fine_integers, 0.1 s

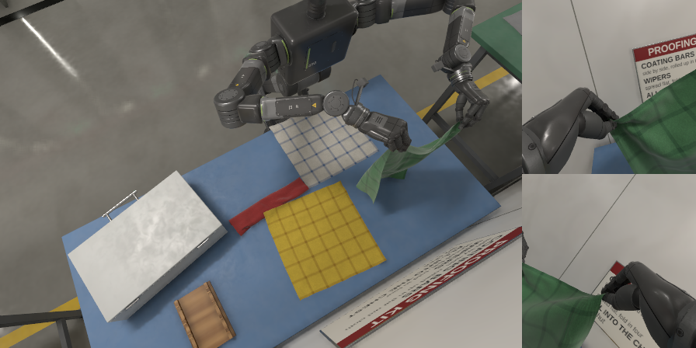R 590 -91 1271, 58 34 -74, 65 35 67, 0, tips 15 44 124, 22 51 126, 5 44 124, -10 43 56, -22 42 51. L 602 191 1161, 57 -44 -69, -80 -11 -59, 0, tips 16 -41 124, 26 -47 125, 6 -45 124, -10 -43 56, -22 -42 51. Base. Camera 760 -576 2019, -36 13 -92, 48 88 -6
59000,-9144,127099,13441,22690,8917,0,1508,4403,12440,2152,5133,12597,539,4380,12361,-1037,4326,5556,-2205,4214,5054,60165,19134,116086,-19318,20153,-11717,0,1604,-4087,12428,2615,-4690,12460,585,-4452,12371,-1013,-4343,5580,-2202,-4217,5107,0,0,0

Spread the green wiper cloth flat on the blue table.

59161,-9502,126706,14426,21640,8779,0,1851,7193,11086,1914,3481,11860,427,3348,11647,-1057,4356,5542,-2164,4212,5046,59979,20055,118635,-18679,19821,-10758,0,1886,-6945,11040,1926,-3397,11828,466,-3360,11673,-1025,-4369,5556,-2143,-4173,5111,7,12,0
